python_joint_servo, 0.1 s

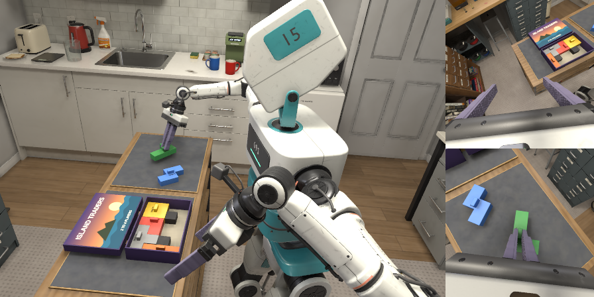R joints 98 101 -103 98 -78 66 -39, 395 -530 68, 34 21 -92, 53 -85 0, 11. L joints 57 93 -18 131 -74 83 8, 386 313 301, 54 -24 -81, -55 -83 -13, 128. Torso joints 378. Base. Camera 441 796 854, -20 -83 -51, -98 20 5
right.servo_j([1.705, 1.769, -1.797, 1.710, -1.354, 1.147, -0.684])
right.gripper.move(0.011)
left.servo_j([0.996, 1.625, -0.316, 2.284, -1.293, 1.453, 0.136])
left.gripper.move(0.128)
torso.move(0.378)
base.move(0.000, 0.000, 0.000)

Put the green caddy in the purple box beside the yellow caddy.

right.servo_j([1.724, 1.778, -1.706, 1.751, -1.360, 1.249, -0.633])
right.gripper.move(0.000)
left.servo_j([0.996, 1.627, -0.317, 2.284, -1.291, 1.450, 0.134])
